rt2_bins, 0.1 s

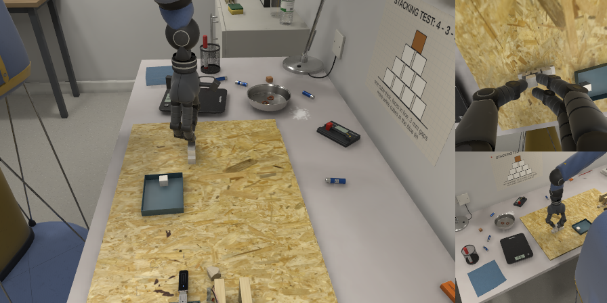R 615 135 80, -1 0 -100, -2 -100 0, 11, tips 0 -18 176, 15 18 178, -15 12 176. Base. Camera 888 -632 613, -17 78 -60, 98 21 0

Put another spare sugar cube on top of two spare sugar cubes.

0 128 128 127 128 128 128 243 128 126 129 128 131 130 128 128 128 128 128 128
